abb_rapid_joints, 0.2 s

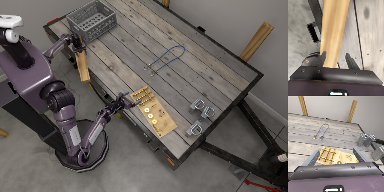R joints -29 42 -15 119 19 -22 19, 481 -269 1028, 91 3 -40, 12 -97 21, 110. L joints 11 17 23 65 -44 -75 87, 471 444 852, 5 3 -100, 94 -34 4, 64. Torso joints 911. Base. Camera 58 -777 2246, 35 34 -88, 74 -67 4
T_ROB_R: MoveAbsJ [-29.5,41.9,-14.9,118.7,18.8,-21.9,19.3], vmax, fine, tool0;
T_ROB_R: g_MoveTo 110.0;
T_ROB_L: MoveAbsJ [11.0,17.2,23.3,65.2,-43.5,-74.6,86.8], vmax, fine, tool0;
T_ROB_L: g_MoveTo 63.8;
Set_torso [910.9];
Set_base [0.0,0.0,0.0];

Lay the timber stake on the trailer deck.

T_ROB_R: MoveAbsJ [-29.5,42.0,-14.9,118.7,18.8,-21.8,19.3], vmax, fine, tool0;
T_ROB_L: MoveAbsJ [15.4,20.7,25.8,57.1,-46.3,-74.7,81.3], vmax, fine, tool0;
T_ROB_L: g_MoveTo 103.8;
Set_base [0.0,-0.2,0.0];
